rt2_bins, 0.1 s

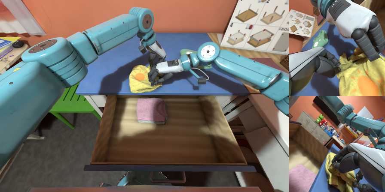R 540 -47 826, 1 41 -91, 2 91 41, 0, tips 15 46 122, 23 55 125, 5 57 125. L 650 -44 827, 4 24 -97, -25 94 22, 0, tips 14 -45 122, 22 -55 125, 3 -53 124. Base. Head 0 55. Camera 218 0 1181, 57 0 -82, 0 -100 0

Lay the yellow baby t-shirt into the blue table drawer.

0 128 125 127 128 128 128 255 128 128 128 128 128 128 128 128 128 128 125 127 128 128 128 255 128 128 128 128 128 128 128 128 128 128 128 128 128 128
